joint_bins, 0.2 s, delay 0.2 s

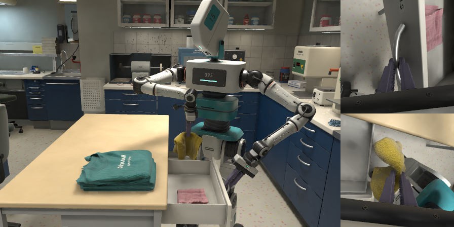R joints 81 20 -99 123 -86 91 159, 224 -80 896, -26 -17 -95, -79 -53 31, 11. L joints 19 65 -63 104 73 -27 56, 381 221 716, 30 -51 -81, 40 -70 59, 12. Torso joints 400. Base. Camera 1636 597 1442, -84 -48 -26, -50 87 2

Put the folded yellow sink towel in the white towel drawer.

124 124 125 117 123 125 122 14 128 128 128 128 128 128 128 1 128 128 128 128
